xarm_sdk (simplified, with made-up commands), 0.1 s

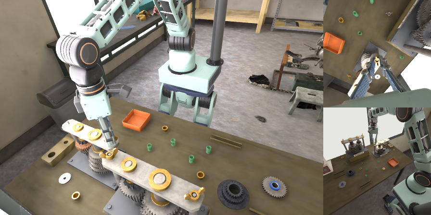R 601 25 204, 0 0 -100, 67 74 0, 17. Base. Camera 855 392 649, -64 -42 -64, -50 87 -7
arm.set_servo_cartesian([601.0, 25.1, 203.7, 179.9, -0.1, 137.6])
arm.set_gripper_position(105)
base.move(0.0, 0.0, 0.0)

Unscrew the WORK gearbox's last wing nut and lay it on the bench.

arm.set_servo_cartesian([601.0, 25.1, 204.7, 179.9, -0.1, 162.6])
arm.set_gripper_position(0)
base.move(0.0, 0.1, 0.0)
